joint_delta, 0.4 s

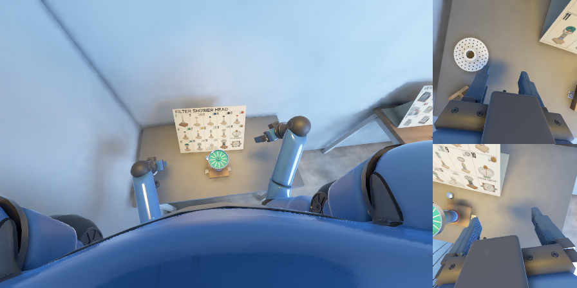R joints 22 1 129 18 -109 -33, 457 -299 275, 41 15 -90, 34 -94 0, 94. L joints 12 -16 117 5 -76 -9, 428 271 129, 44 1 -90, 5 -100 1, 55. Torso joints 797. Base. Camera 95 -8 905, 48 -6 -88, -12 -99 0

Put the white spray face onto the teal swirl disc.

R501500501500500500500 L597590335472567537500 B500500500
